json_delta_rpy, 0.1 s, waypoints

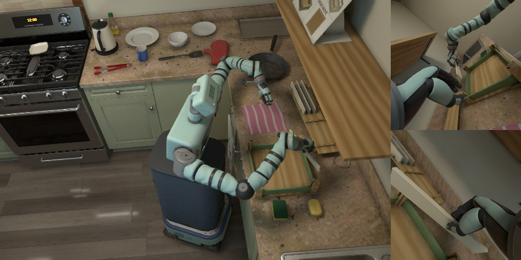R 606 43 1104, 17 14 -98, 78 59 22, 3, tips 13 29 104, 19 44 106, 3 46 105. L 361 268 1145, 29 -23 -93, -65 66 -37, 15, tips 13 -26 104, 18 -53 105, 4 -53 106. Base. Camera 508 -1023 2421, -27 60 -76, 94 34 -7

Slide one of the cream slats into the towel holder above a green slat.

{"right": {"position": {"x": 6.7, "y": 5.0, "z": 0.2}, "rotation": {"roll": -1.2, "pitch": 2.0, "yaw": -4.0}, "grip": 0.00, "thumb": {"thumb_x": 3.1, "thumb_y": 15.0, "thumb_z": -5.6}, "index": {"index_x": -2.6, "index_y": -11.9, "index_z": -5.0}, "middle": {"middle_x": 0.3, "middle_y": -4.1, "middle_z": -1.9}}, "left": {"position": {"x": -6.0, "y": 9.0, "z": -2.4}, "rotation": {"roll": 1.4, "pitch": 2.1, "yaw": 4.0}, "grip": 0.19, "thumb": {"thumb_x": -0.2, "thumb_y": 0.3, "thumb_z": -0.8}, "index": {"index_x": 0.0, "index_y": -0.1, "index_z": 0.5}}, "base": {"forward": 0.2, "left": 0.6, "turn_left": -0.1}}
